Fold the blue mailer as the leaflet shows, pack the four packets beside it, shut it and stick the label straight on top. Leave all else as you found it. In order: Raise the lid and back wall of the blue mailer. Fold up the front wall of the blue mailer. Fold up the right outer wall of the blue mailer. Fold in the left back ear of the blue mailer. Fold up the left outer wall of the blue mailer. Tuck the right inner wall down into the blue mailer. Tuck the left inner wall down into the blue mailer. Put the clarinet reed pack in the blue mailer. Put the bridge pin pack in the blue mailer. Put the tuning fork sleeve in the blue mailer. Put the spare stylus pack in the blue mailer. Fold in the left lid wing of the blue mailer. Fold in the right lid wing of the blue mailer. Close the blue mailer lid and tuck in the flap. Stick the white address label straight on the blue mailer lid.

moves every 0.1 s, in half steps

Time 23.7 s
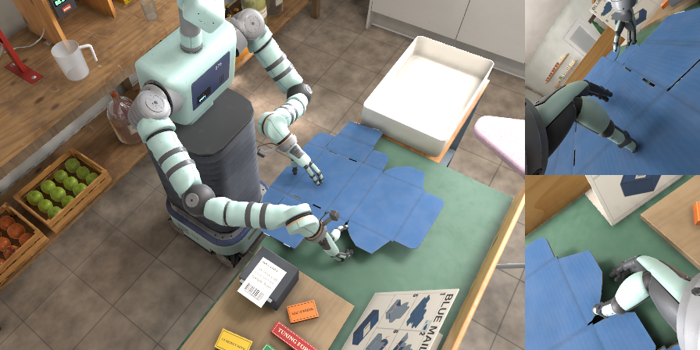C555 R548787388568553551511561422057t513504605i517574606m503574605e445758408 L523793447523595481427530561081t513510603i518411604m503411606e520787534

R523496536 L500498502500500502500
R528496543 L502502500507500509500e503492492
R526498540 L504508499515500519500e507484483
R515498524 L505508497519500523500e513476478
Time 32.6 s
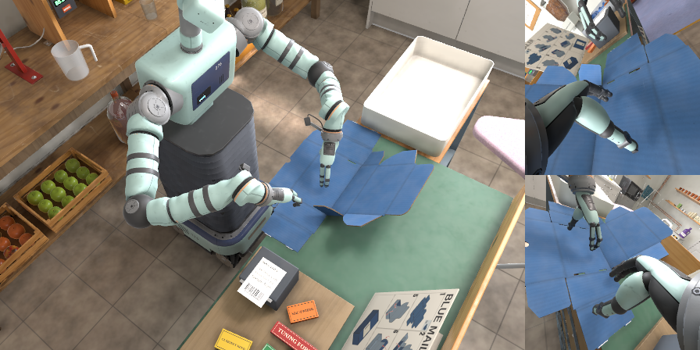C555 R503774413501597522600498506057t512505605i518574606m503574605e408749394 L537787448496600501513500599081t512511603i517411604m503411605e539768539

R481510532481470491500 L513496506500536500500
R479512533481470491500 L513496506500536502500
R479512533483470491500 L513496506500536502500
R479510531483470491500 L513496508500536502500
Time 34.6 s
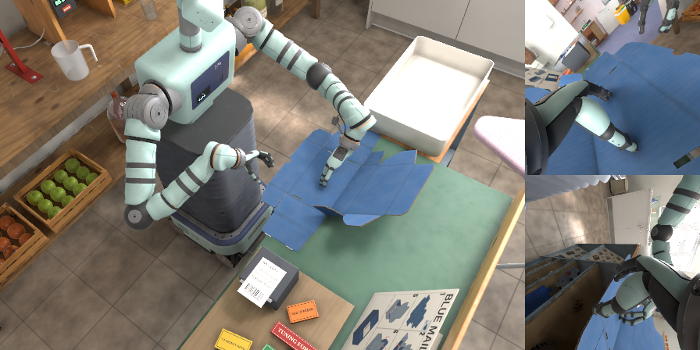C555 R489791452554579471546500589057t512505605i518574606m503574605e397778408 L542793450490600502558504582081t513511603i517411604m504410605e538765533

hold
Lm499502502
hold
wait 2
R499498496 Lt500499500
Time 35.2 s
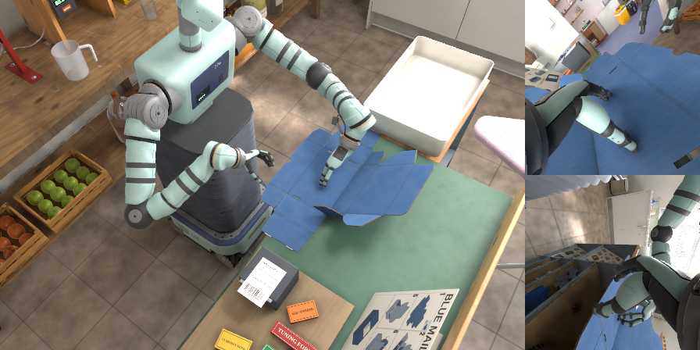C555 R489791453555579472546500589057t512505605i518574606m503574605e397778408 L542793450490600502558504582081t513511603i517411604m504410605e538765533

hold
hold
R500498498
hold
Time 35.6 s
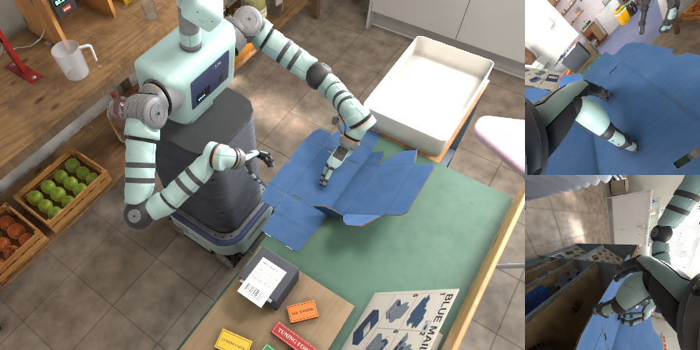C555 R489791452555579472546500589057t512505605i518574606m503574605e397778408 L542793450490600502558504582081t513511603i517411604m504410605e538765533

R504506503499500496500 Lt500498500m499502501
R512526512492500485500
R522538517485498476500
R532536513487498476500 Lt500496501
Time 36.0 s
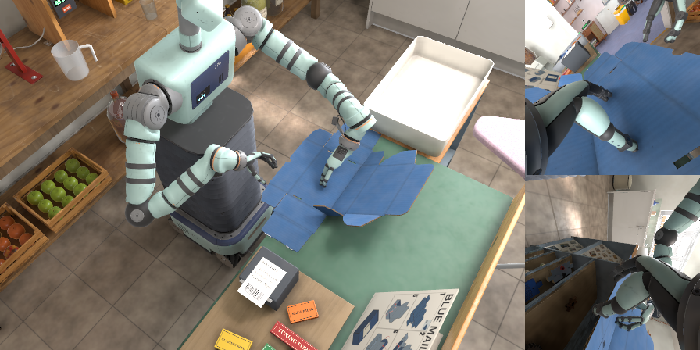C555 R493797455564569467545500589057t513505605i518574606m503574605e395785414 L542793450491600502558504581081t513510603i517411604m503410605e538765533

R540520502491500482500 Lt500495501
R540490490 Lt500495501
R535462483500500500500 Lt501494501
R529440480507500509500
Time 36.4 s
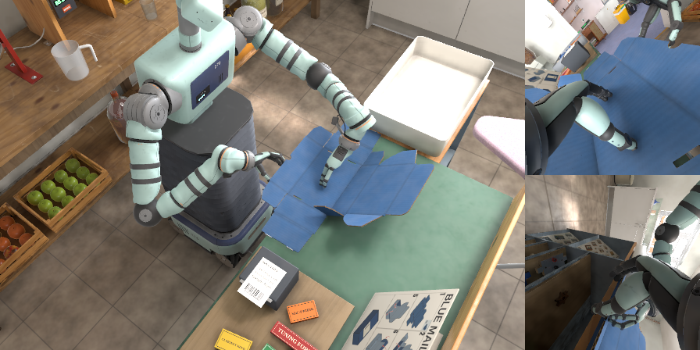C555 R501793453567566466545500589057t514504605i518574606m505574605e400787415 L542793450491600503558503582081t513508603i517411604m503409605e538765532

R530434478511500518500e572448452 Lt501496501
R534442477514500526500e578438453 Lm501503503
R534454477516500531500t497500499m498500500e573432458
R532466476515502533500e563436469
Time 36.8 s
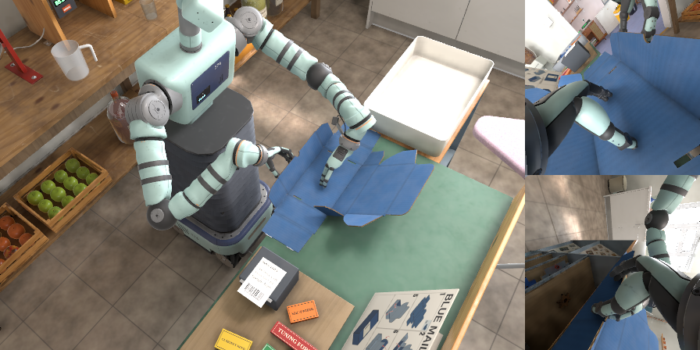C555 R507783449552581473545500589057t515505605i518574606m504574605e416774405 L542793450491600503558503582081t514508603i517411604m503410605e538765532

R530474478517502533500
R530480478517500533500t496499500 Lm500503502
R530486478517500533500 Lt500498500
R532490476516500531500t495499500
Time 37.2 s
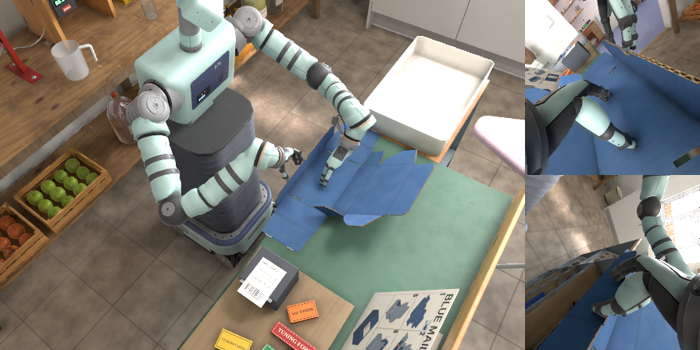C555 R512780445530594485545500589056t515505605i518574606m503574605e427763402 L542793450491600502558503582081t513508603i517411604m503410606e538765533

R534496475516500531500
R541506470516500529500t494499500 Lm501504502
R541510470513500524500
R525506482506500513500t493498500
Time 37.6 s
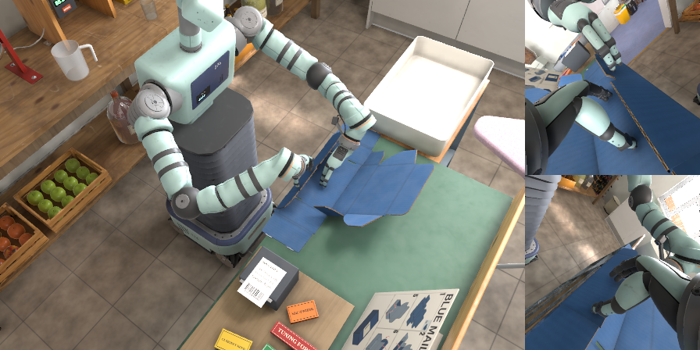C555 R520782440511599495545500589057t514505605i518574606m503574605e438757404 L542793450491600502558503582081t514508603i517411604m503410606e538765533

R501500494500500500500t493498499
R471494502492500485500m501500500 Lm501504501
R451490505487500476500 Lt499498501
R445494502486500474500
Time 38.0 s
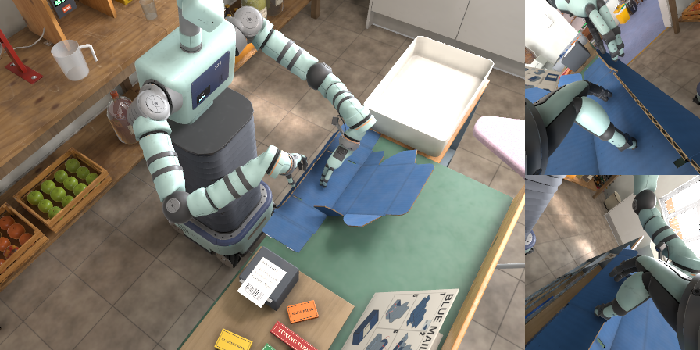C555 R513780440523597488545500589057t509505604i518574606m503574605e432758401 L542793450491600503558503582081t513508603i517411604m503410605e538765533

R448502498486500472500 Lm501505502
R452508495486500472500t500497500e425538499
R455510493486500474500t501498500 Lt499497500
R456510493488500474500t502498500
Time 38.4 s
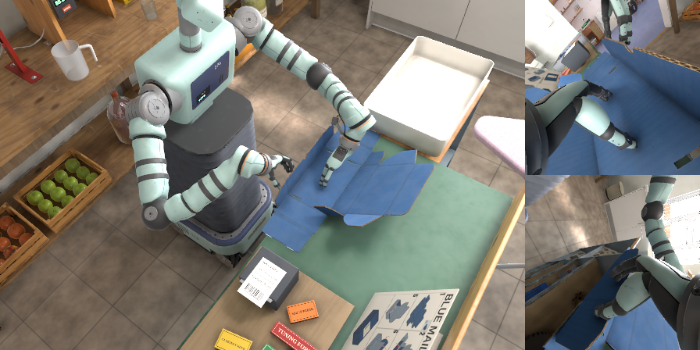C555 R503782439543588478546500589058t510504604i518574606m504574605e415765400 L542793450491600503557503582081t513508603i517411604m503410605e538765533

R462510496489498476500t502499500
R478506497494498487500t502500500
Rt502501500
hold
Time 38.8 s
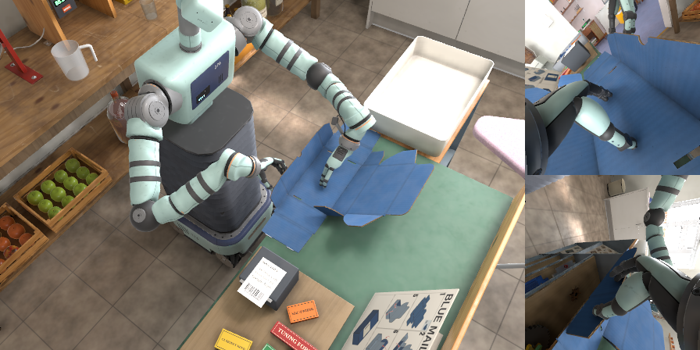C555 R500783438550583475545500589058t512504604i518574606m504574605e406769402 L542793450491600503557503582081t513508603i517411604m503410605e538765533

hold
hold
hold
hold
Lm501505503
hold
hold
hold
R500498500
hold
hold
hold
Lm501506502
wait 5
Lt498497501
hold
hold
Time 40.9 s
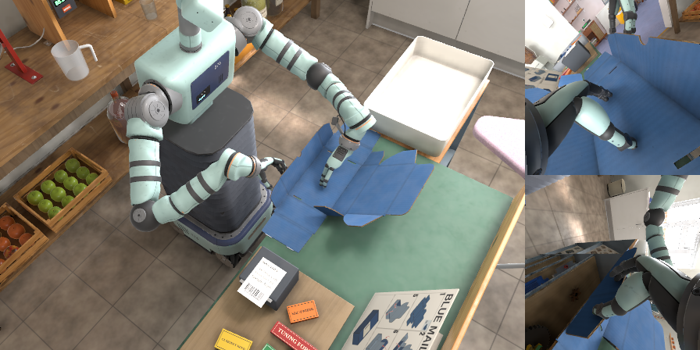C555 R500783438550583475545500589058t513504604i518574606m504574605e406769402 L542793450491600503557503582081t513508603i517411604m503410605e538765533

hold
hold
hold
hold
hold
hold
hold
Lm501505502
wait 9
R497500495500502500500
R478508472508508501500
R460514445516512500500
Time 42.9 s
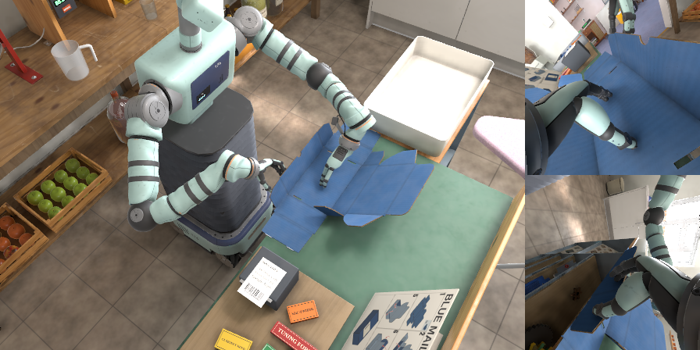C555 R497784436549584476548498588058t513504604i518574606m504574605e402768402 L542793450491600503557503582081t513507603i517411604m503410605e538765533

R449518434520514501500e416500510
R453516434518514503500e429500514
R491504438512510502500e475494502
R532488448506506501500e526492492 Lt499497500
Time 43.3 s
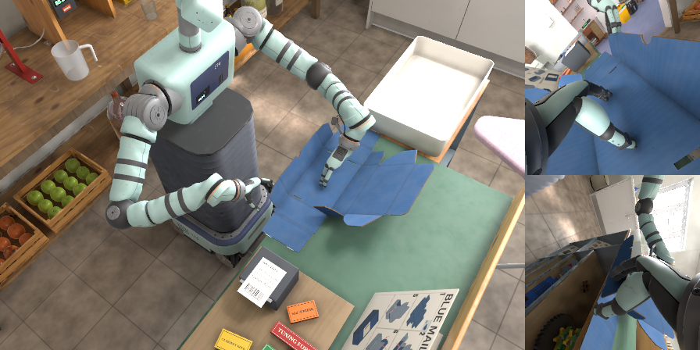C555 R490787422547587483555487582058t513504604i518574606m504575605e389767403 L542793450491600503557503582081t512507603i517411604m503410605e538765533

R561482469504502503500e563496485
R576478493
R574482521503500505500m499501500
R562488546503500507500
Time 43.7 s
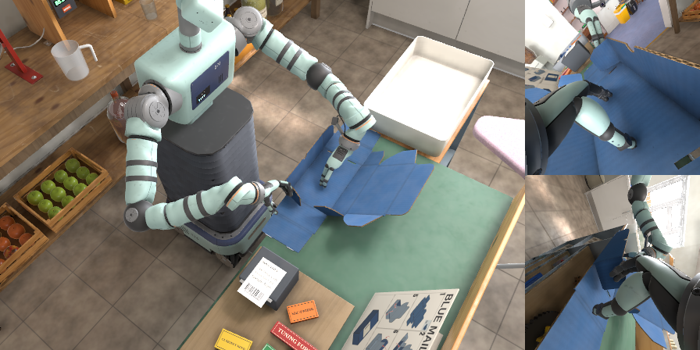C555 R504783420544588485556486582057t513504604i518574606m504573605e404766400 L542793450491600503557503582081t513507603i517411604m504411605e538765533

R539498566503500505500 Lt500498501
R515506573502500502500m499502500
R505504549m500501500
R500500510i500501499
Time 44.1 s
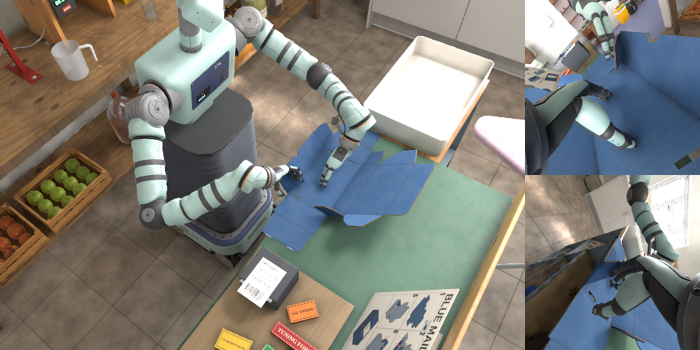C555 R509784433542590486556486581057t513504604i517573606m503575605e413768401 L542793450491600503558503582081t513507603i517411604m503411605e538765532

R495494465 Lt500498500m501504502
R488490433500500498500i501502499
R467496426497500495500e452496497
R447504437495502493500i500501500
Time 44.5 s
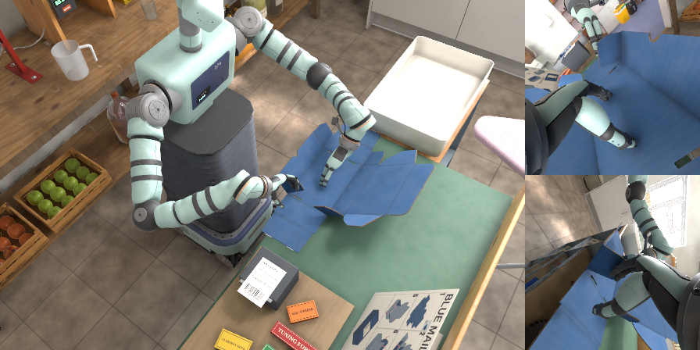C555 R506783421544589485556486582058t513504604i518575605m503575605e406766400 L542793450491600503558503582081t513507603i517411604m504410605e538765533

R437518464490504484500i500499501
R433532488483504477500
R434538496482504475500
R439540499482504475500
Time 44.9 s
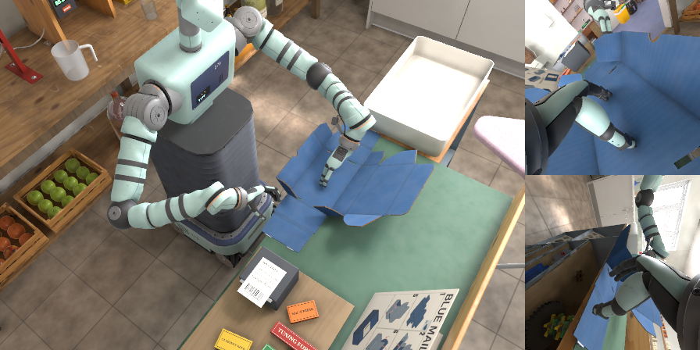C555 R491789416556579475556485581058t513504604i518574606m503575605e385772407 L542793450491600503558503582081t513507603i517411604m503410605e538765533

R464540501477504478500
R490540500474504482500e472554554
R502540500474504482500 Lt501498501m501504502
R508536499476504484500
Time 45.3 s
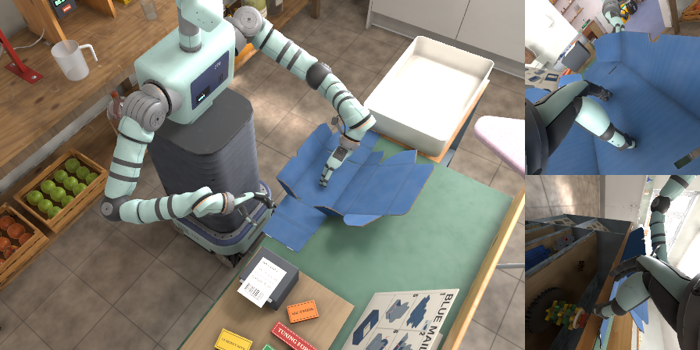C555 R487797415567563461557491582058t513504604i518574606m503575605e375783419 L542793450491600503558503582081t513507603i517411604m503410605e538765532

R524518487485502490500
R538496475501500496500
R530474478515500496500
R518456491526500492500m499499500
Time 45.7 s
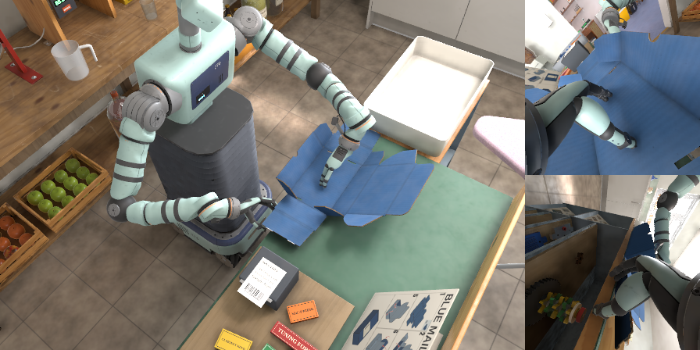C555 R493797412570559459556489582058t513504604i518574606m505575605e380785419 L542793450491600503558503582081t513507604i517411604m503411605e538764532

R518448503529498492500 Lt501498500
R523448511529498498500e528490478
R527450524524496502500m498500500
R529456537518496505500
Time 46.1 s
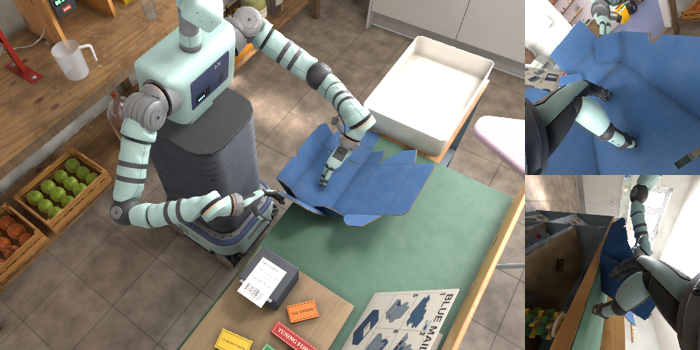C555 R497787415572564473554472579057t513504604i518574606m504573605e385782414 L542793450491600503558503582081t513507603i517411604m503410605e538765532

R534466544515496506500m499501500
R535476548515496506500m499502500
R537490552511496506500
R533502549506498503500
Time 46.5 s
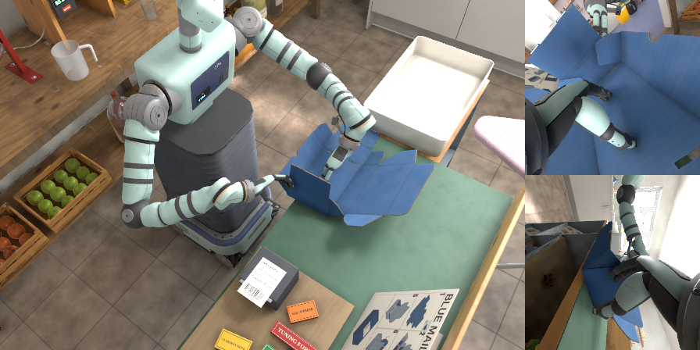C555 R505782425570569482554466577056t513504604i518572606m502573605e395781410 L542793450491600503558503582081t513507603i517411604m503410605e538765532

R522504532m501502500
R505502509i500506500m501500500 Lt502498501
R485498478498500500500i500509499e482496499
R468496455494502497500i501510499
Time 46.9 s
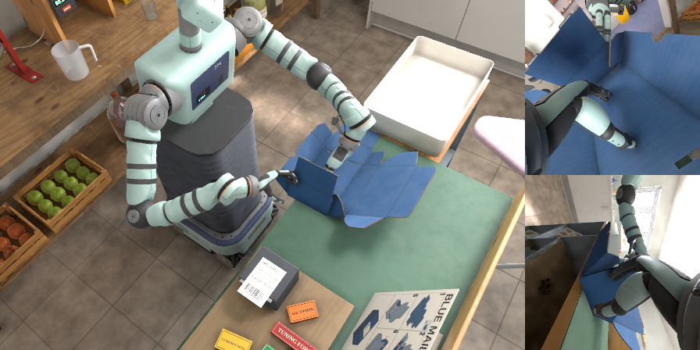C555 R506783427570569482554466577056t513504604i517571606m503575605e396782411 L542793450491600503558503582081t513507603i517411604m503411605e538765532

R455504453490502497500i501508499 Lm501503503
R447514462488502496500i501502500
R442518479489504494500i500498500
R442520493490504497500
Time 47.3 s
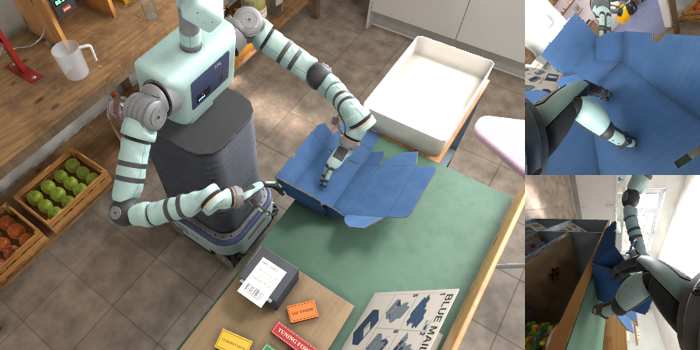C555 R495785419572565476554470579059t513504604i518577605m503574605e382780413 L542793450491600503558503582081t513506604i517411604m503410606e538765533

R464512499i500497500
R490504500
R500500500500500500500 Lm501504501
hold
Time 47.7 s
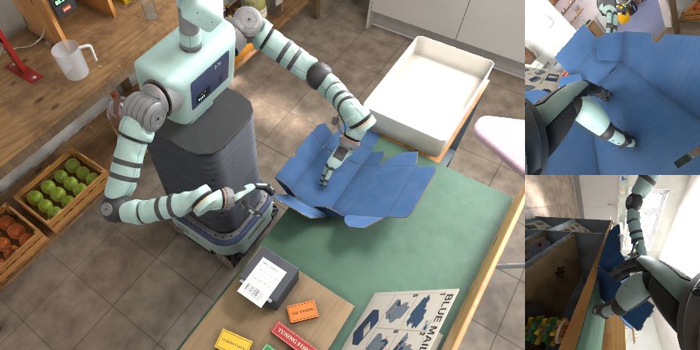C555 R490787419572564474554471579057t513504604i518574605m503574605e377780416 L542793450491600502558503582081t513506604i517411604m503410606e538765533

Lt501499500
Lt501499500
hold
R502500502
Lm501503502
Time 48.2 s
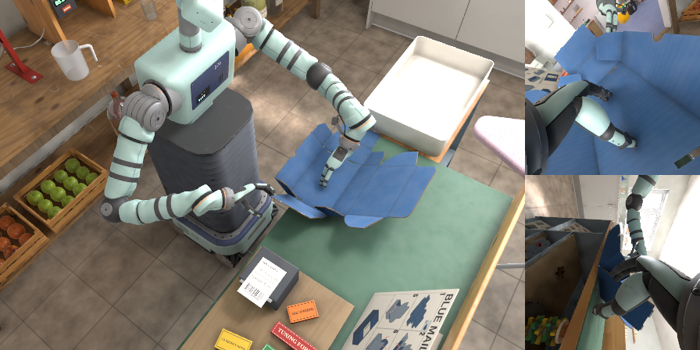C555 R490787419572564474554471579057t513504604i518574605m503574605e377780416 L542793450491600503558503582081t513507603i517411604m503410605e538765532

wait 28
Lm502503502
hold
hold
Lt500498500
hold
hold
Lm501503502
hold
hold
hold
hold
hold
hold
hold
hold
hold
hold
Lm501504503
hold
hold
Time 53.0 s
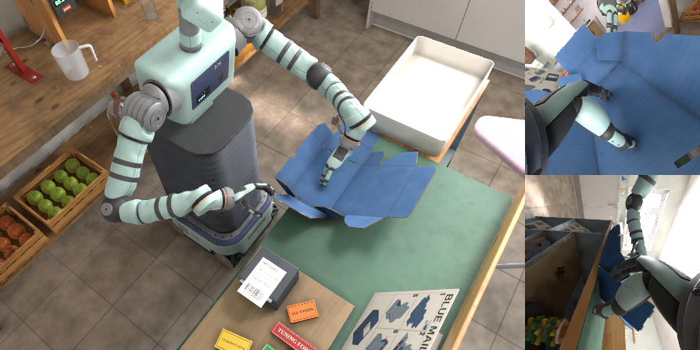C555 R490787419572564474554471579057t513504604i518574605m503574605e377780416 L542793450491600502557503582081t513507603i517411604m504410606e538765533

Lm501504502
hold
hold
hold
hold
Lm501504501
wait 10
Lm501504503
hold
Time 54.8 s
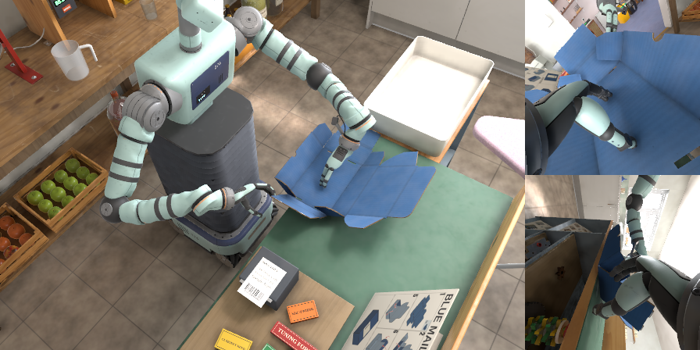C555 R490787419572564474554471579057t513504604i518574605m503574605e377780416 L542793450491600503557503582081t513507603i517411604m503410605e538765532

hold
hold
Lm501505502
hold
R499490506501500504500t500497500i500503500m500503500 L501506504t499489503i500503501m500506501
